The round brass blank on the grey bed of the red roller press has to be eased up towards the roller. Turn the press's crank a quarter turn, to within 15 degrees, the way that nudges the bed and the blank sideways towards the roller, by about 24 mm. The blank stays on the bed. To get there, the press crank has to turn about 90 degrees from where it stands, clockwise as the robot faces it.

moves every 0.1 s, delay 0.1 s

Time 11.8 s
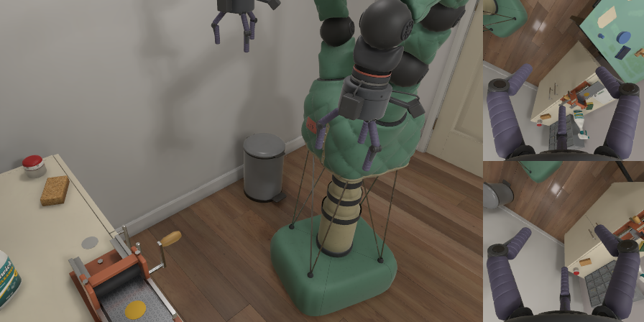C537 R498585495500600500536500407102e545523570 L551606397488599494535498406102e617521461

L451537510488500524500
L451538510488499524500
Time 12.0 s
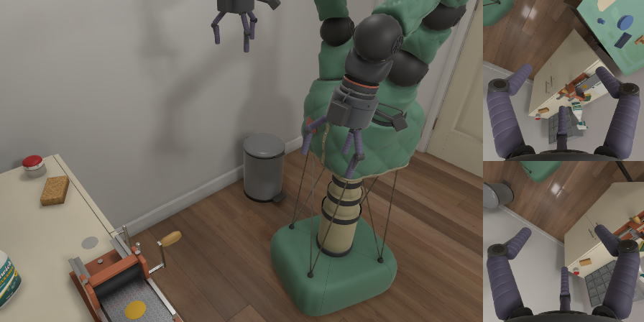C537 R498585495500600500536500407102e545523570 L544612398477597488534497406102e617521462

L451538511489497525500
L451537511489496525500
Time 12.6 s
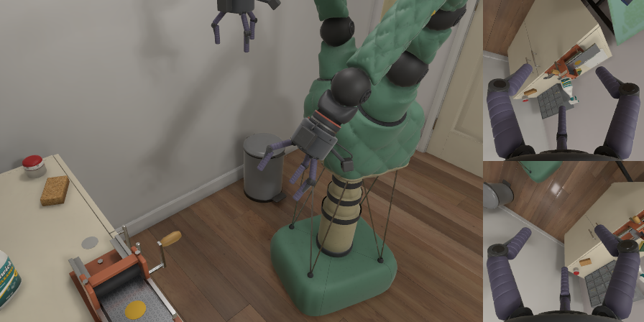C537 R498585495500600500536500407102e545523569 L520631402444578471540495408102e610527457

L451538512489494524500
L450537511489493524500
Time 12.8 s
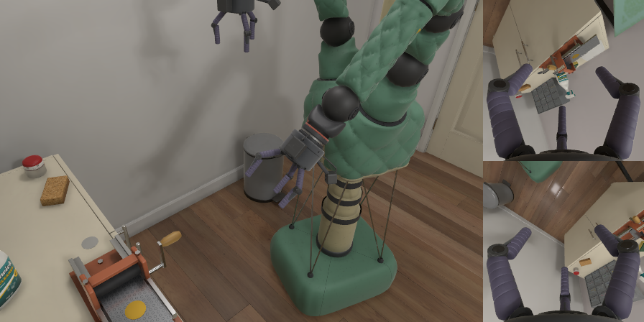C537 R498585495500600500536500407102e545523569 L513637403436568465543495410102e604531453

L450537510488493524500
L450537509488492524500
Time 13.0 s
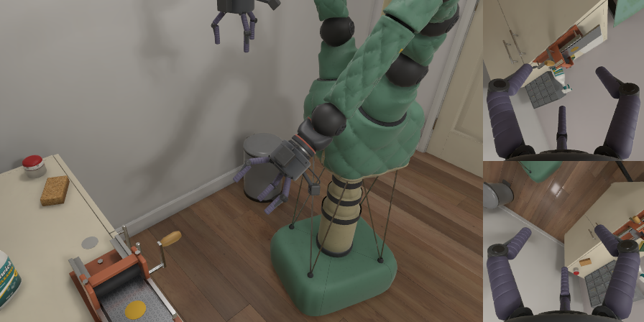C537 R498585495500600500536500407102e545523570 L505643405429558459547496412102e596537448

L449538508487492523500
L449538507487492522500
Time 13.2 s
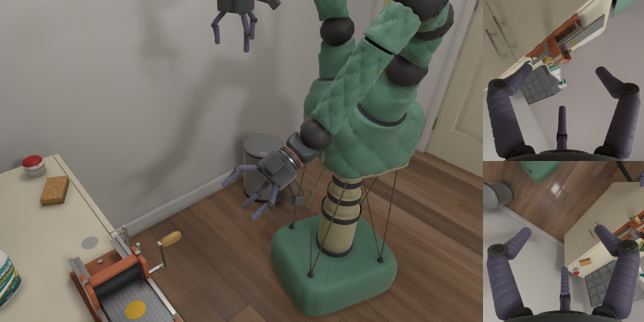C537 R498585495500600500536500407102e545523570 L497649406425546453551497414102e587546444

L448537506486492522500
L450535505486492521500
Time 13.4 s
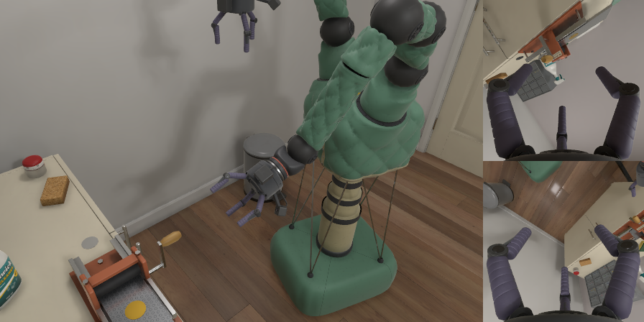C537 R498585495500600500536500407102e545523570 L489655407422534447555497417102e577557442

L452532503487492520500
L459527503489493517500
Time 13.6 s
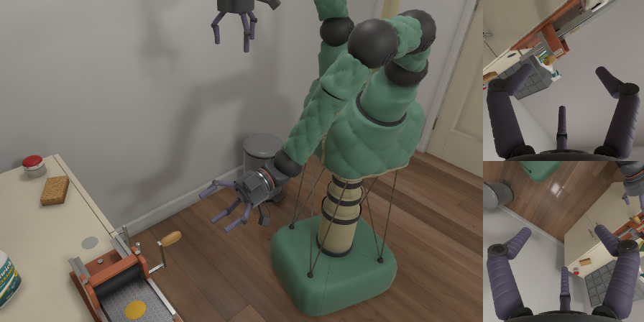C537 R498585495500600500536500407102e545523570 L480661407421521442559498419102e568569442

L468520501491494513500
L479512501494496509500
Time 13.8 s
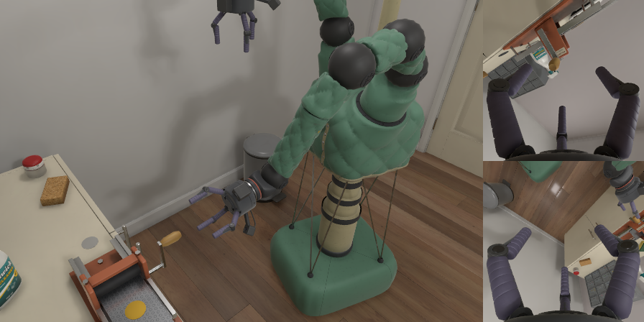C537 R498585495500600500536500407102e545523570 L473666407422509438562499422102e560581443

L489506501
R501498501
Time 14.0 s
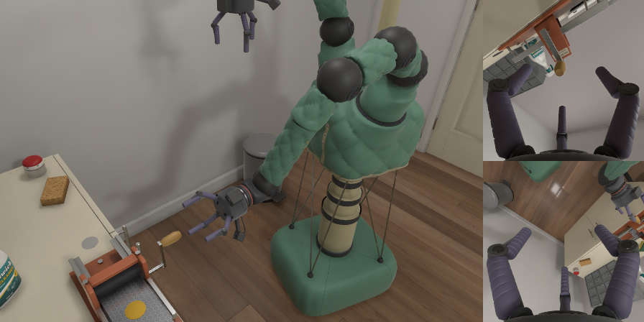C537 R498585495500600500536500407102e545523570 L469668407423502436564500423102e556589445

hold
hold
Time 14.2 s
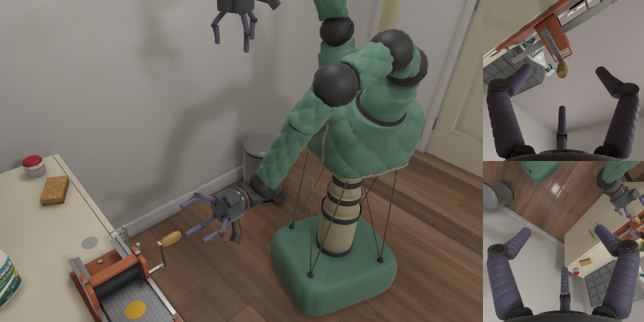C537 R498585495500600500536500407102e545523570 L468669407424500435565500424102e555591445

hold
L500498501
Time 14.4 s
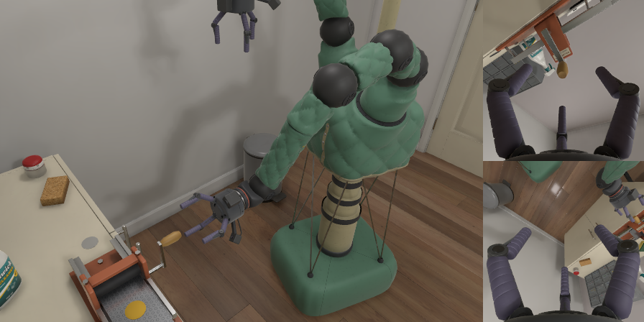C537 R498585495500600500536500407102e545523569 L468669407424500435565500424102e555591446

hold
L500497501
L500496502
hold
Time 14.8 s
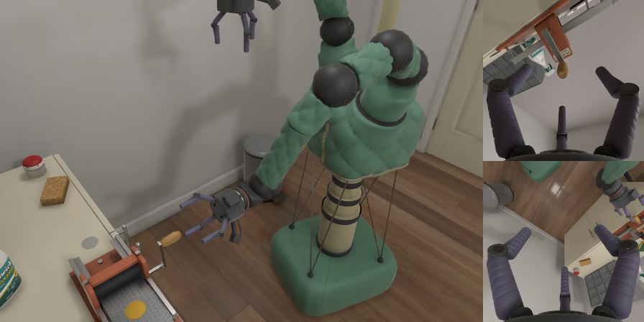C537 R498585495500600500536500407102e545523569 L468669407424500435565500424102e555591446

hold
hold
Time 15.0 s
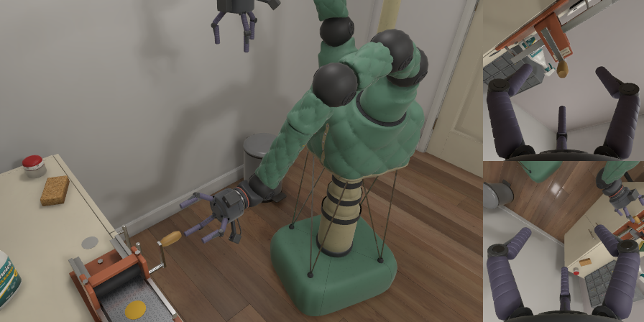C537 R498585495500600500536500407102e545523569 L468669407424500435565500424102e554591446

L493499494
L484500487499500500482
L476500480
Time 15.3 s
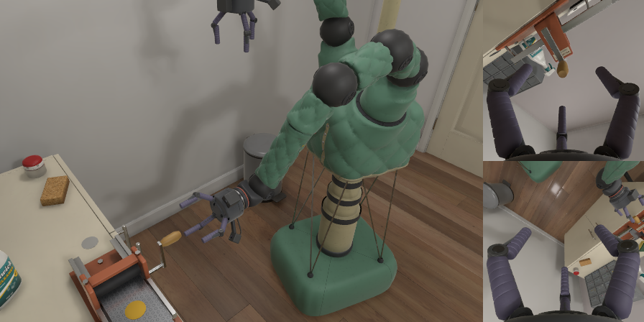C537 R498585495500600500536500407102e545523569 L467669407424500435565500424102e554591446

L473501477500501500460
L476499480500501500460
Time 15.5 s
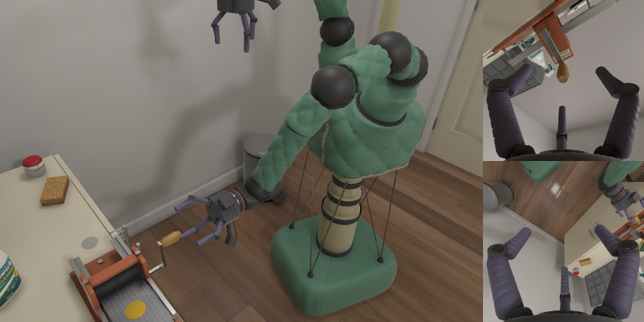C537 R498585495500600500536500407102e545523569 L464669404424500435565500424102e553593446

L482499485500500500460
L489498492500500500460
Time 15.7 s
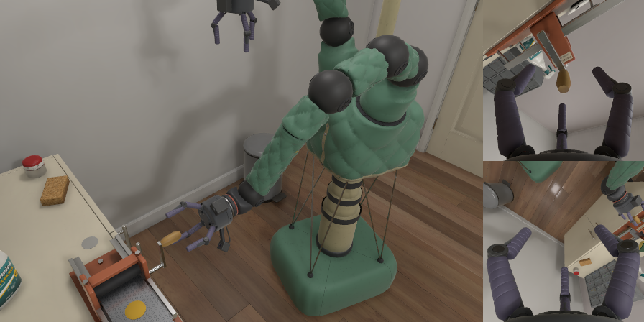C537 R498585495500600500536500407102e545523569 L459670400424500435565500424087e552595445

L495498496500500500460
L498497499500500500460
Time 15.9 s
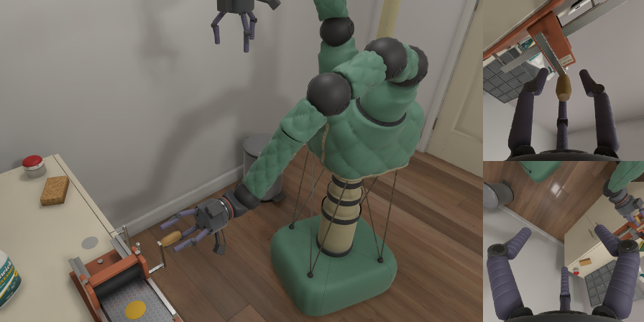C537 R498585495500600500536500407102e545523569 L457670398424500435565500424048e552597445

L500498500500500500464
hold
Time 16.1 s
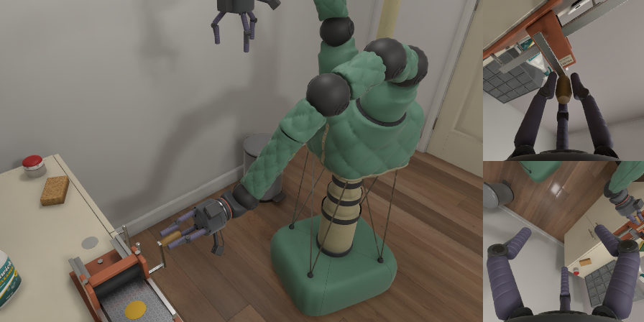C537 R498585495500600500536500407102e545523569 L456670398424500435565500424022e552597445

hold
L498498503496500496500
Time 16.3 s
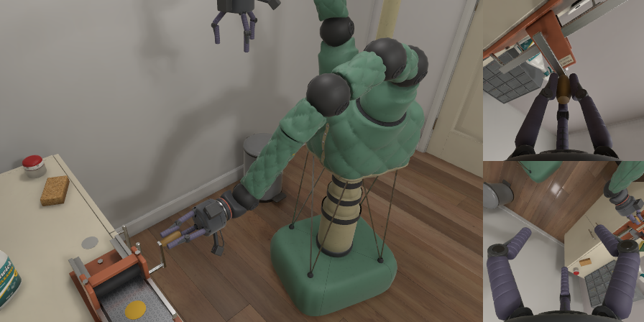C537 R498585495500600500536500407102e545523569 L456670398424500435565500424022e552597445

L496499506492500493500
L494499509487500489500
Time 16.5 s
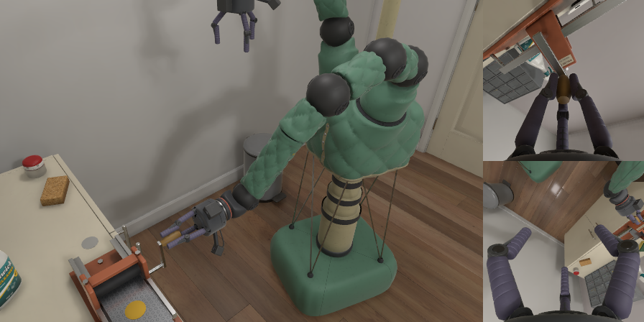C537 R498585495500600500536500407102e545523569 L456670398424500435565497424022e552597446

L492500511484500486500
L491501512482500484500
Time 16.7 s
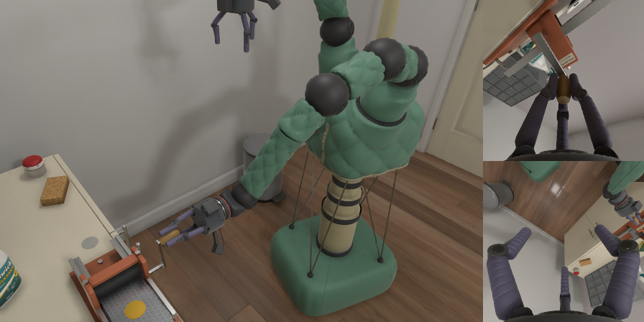C537 R498585495500600500536500407102e545523569 L455670399424500435564488424022e551597446

L490502513481500483500
L490503512481500483500
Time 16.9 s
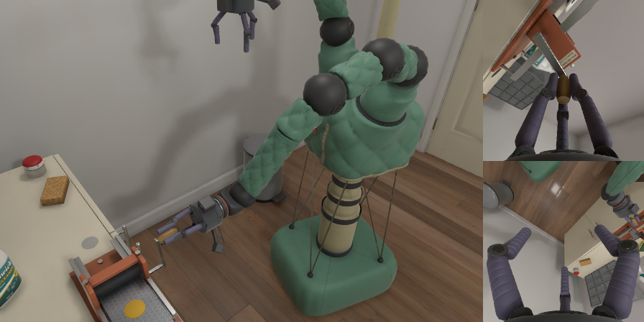C537 R498585495500600500536500407102e545523569 L454670401424500435563475426022e550598447

L490504512481500483500
L491505512481500484500
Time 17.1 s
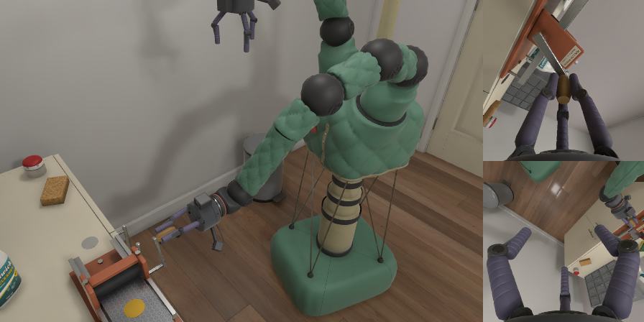C537 R498585495500600500536500407102e545523569 L452671403424500435560462430022e549599449

L491506512480500484500
L492507511480500484500
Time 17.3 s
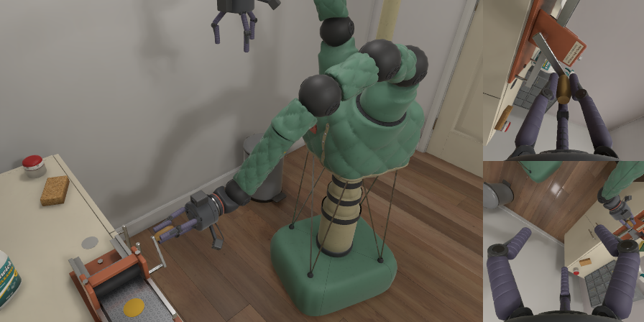C537 R498585495500600500536500407102e545523569 L451672405424500435556449434022e548600450

L492508510481500484500
L493509510481500484500
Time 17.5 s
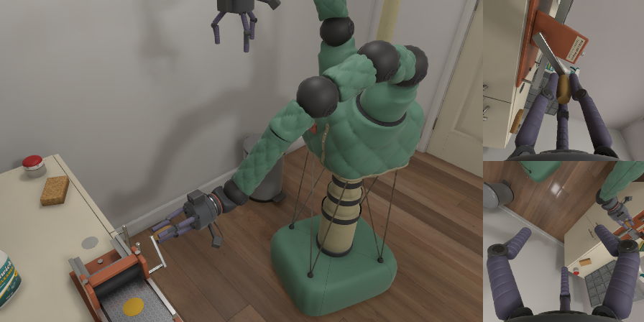C537 R498585495500600500536500407102e545523569 L449674406424500435550437440022e547601451

L493510509481500484500
L494511509480500484500
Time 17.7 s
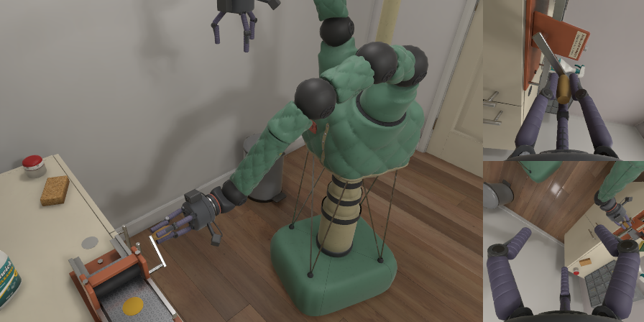C537 R498585495500600500536500407102e545523569 L448675408424500435544427448022e546603452

L494511508480500484500
L495512507481500484500
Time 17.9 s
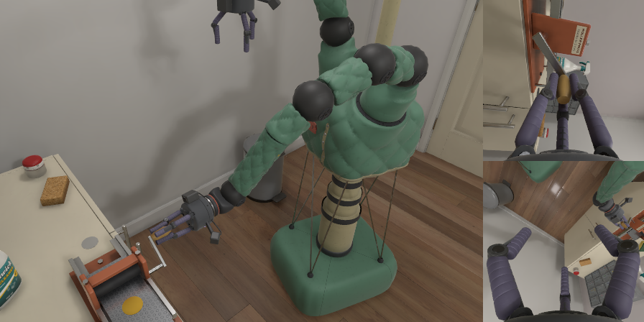C537 R498585495500600500536500407102e545523569 L447677409424500435537418456022e545605453

L495512507481500484500
L496513506481500484500
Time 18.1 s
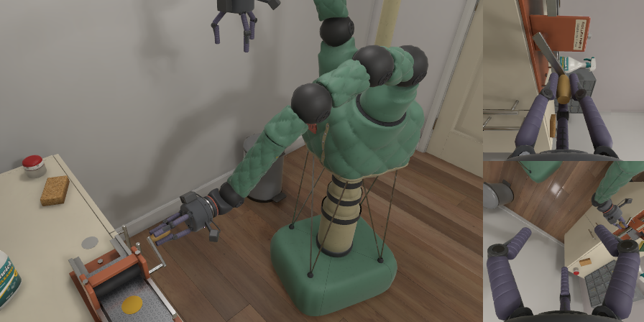C537 R498585495500600500536500407102e545523569 L446679410424500435529411465022e544607454

L497513505481500484500
L497514504481500484500
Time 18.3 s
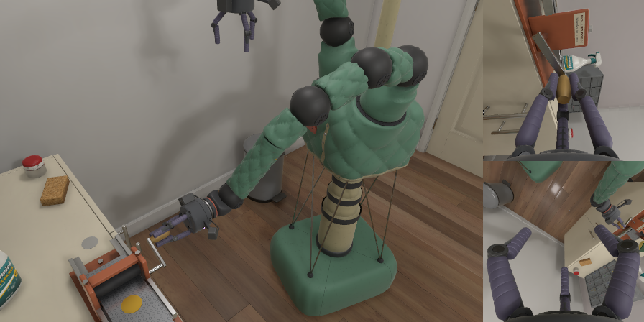C537 R498585495500600500536500407102e545523569 L446681410424500435521406475022e544610455

L498514503481500484500
L499512503483500486500
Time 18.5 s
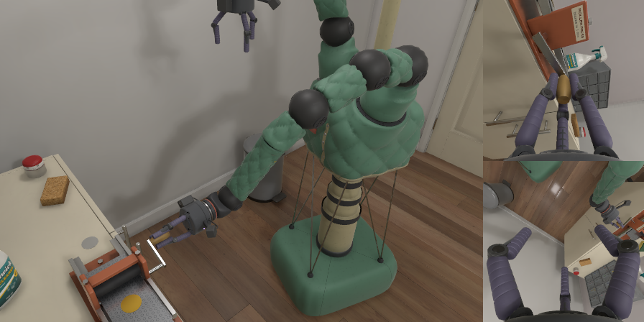C537 R498585495500600500536500407102e545523569 L445684411424500435512402485022e543612456

L499509502487500489500
L500505502492501493500
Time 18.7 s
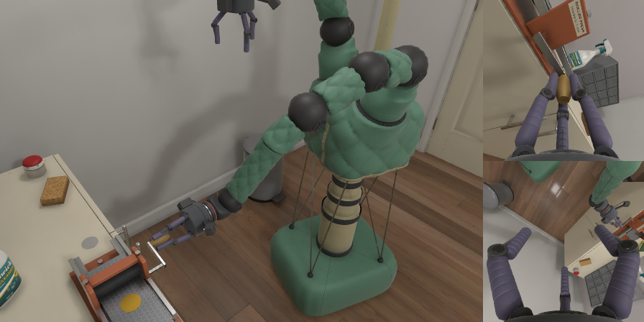C537 R498585495500600500536500407102e545523569 L445686411424500435504400495022e543615456

hold
hold
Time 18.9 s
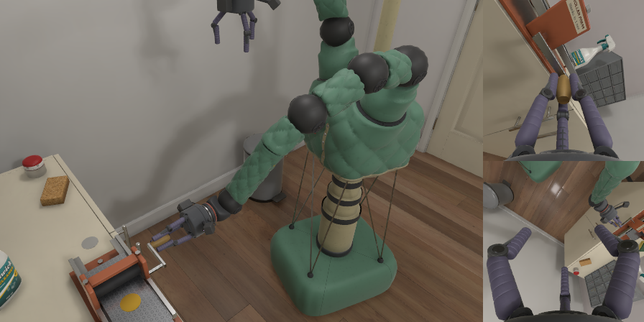C537 R498585495500600500536500407102e545523569 L445687411424500435501400500022e543616457

hold
hold
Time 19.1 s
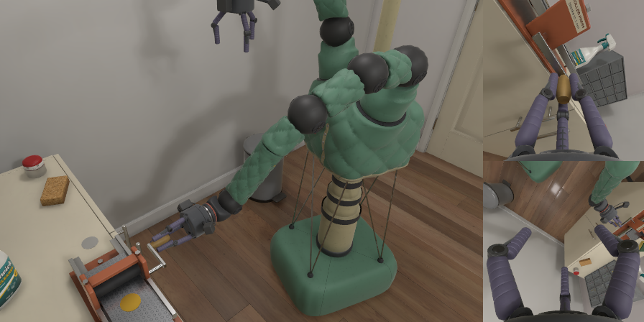C537 R498585495500600500536500407102e545523569 L445687411424500435500400500022e543616457

L501499502500500500540
L501499502500500500540
L502499503500500500540
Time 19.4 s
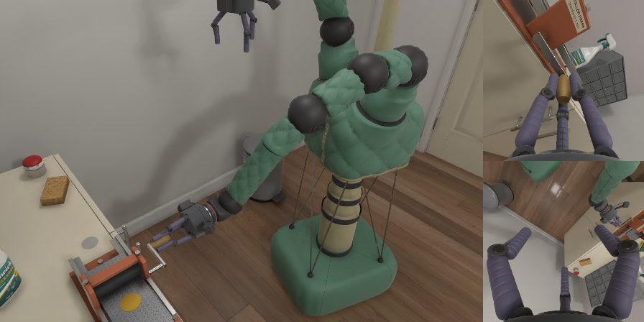C537 R498585495500600500536500407102e545523569 L445687411424500435500400500022e543616456

L505498505500500500540
R501498502 L513497511500500500540
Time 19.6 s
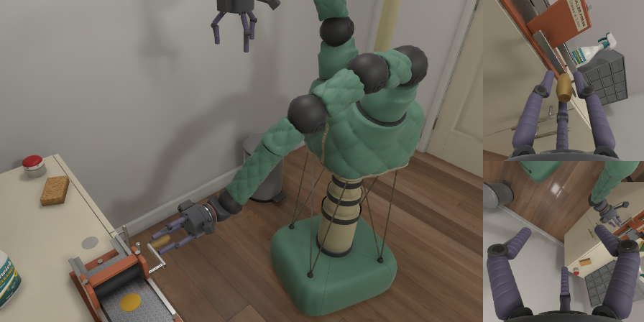C537 R498585495500600500536500407102e545523569 L445688412424500435499400500046e543616457

L523497519500500500540
L532497528500500500538
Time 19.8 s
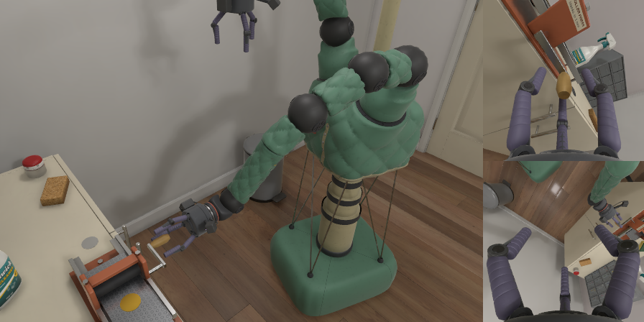C537 R498585495500600500536500407102e545523569 L447688413424500435499400500069e543615456

L538498533
L535498531
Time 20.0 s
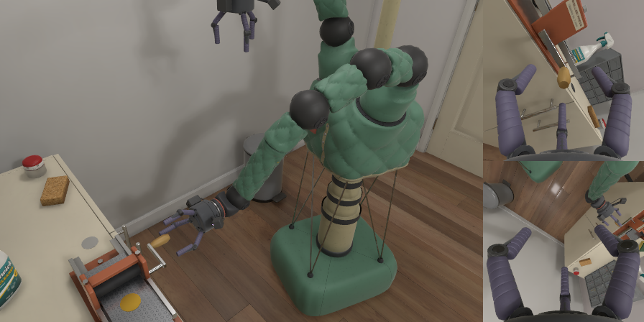C537 R498585495500600500536500407102e545523570 L452687417424501435499400500101e544613456

L529498525
L519498516499500501500
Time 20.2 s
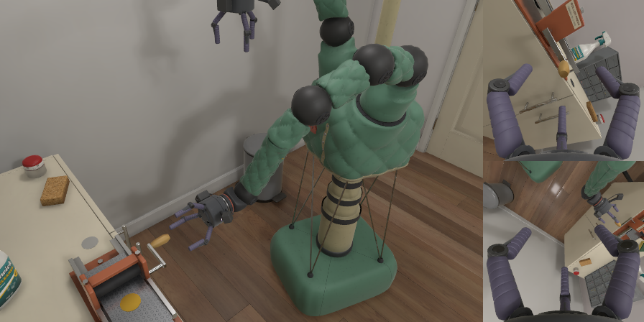C537 R498585495500600500536500407102e545523570 L458688422424501436499400500102e545610456

hold
hold
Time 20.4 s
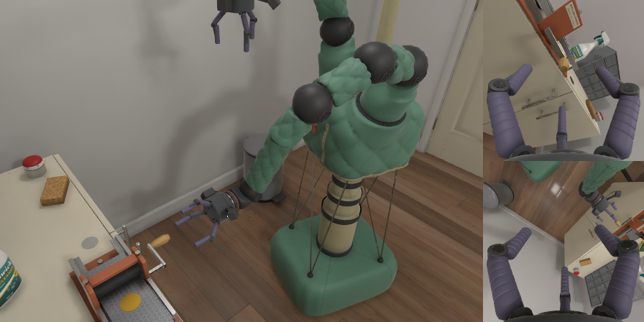C537 R498585495500600500536500407102e545523569 L461688425423500436499400500102e545609456

hold
hold
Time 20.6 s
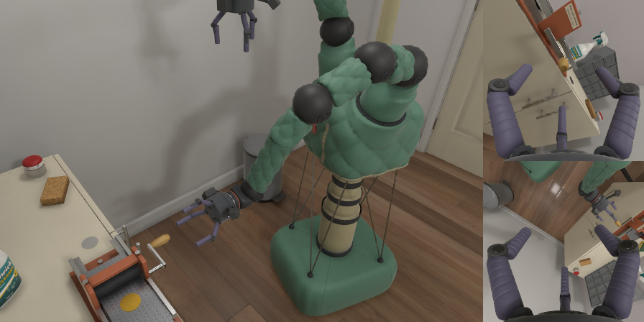C537 R498585495500600500536500407102e545523569 L461687425424500436500400500102e545609457

hold
hold
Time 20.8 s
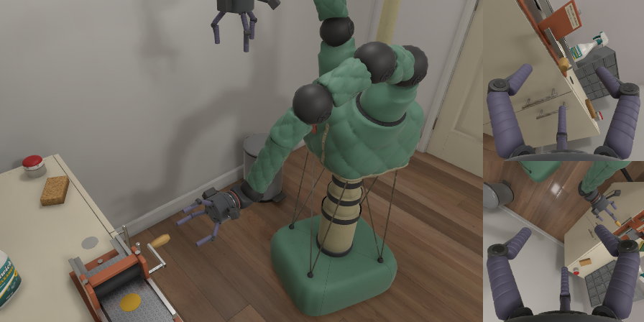C537 R498585495500600500536500407102e545523569 L461687425424500436500400501102e545609456

hold
hold
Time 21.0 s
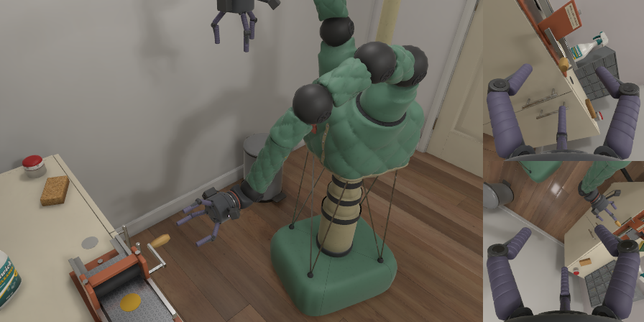C537 R498585495500600500536500407102e545523569 L461688425424500436500400501102e545609456

hold
hold
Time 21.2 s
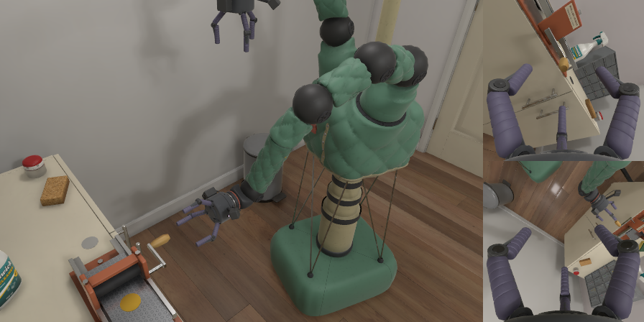C537 R498585495500600500536500407102e545523569 L461688425424500436500400501102e545609456

done
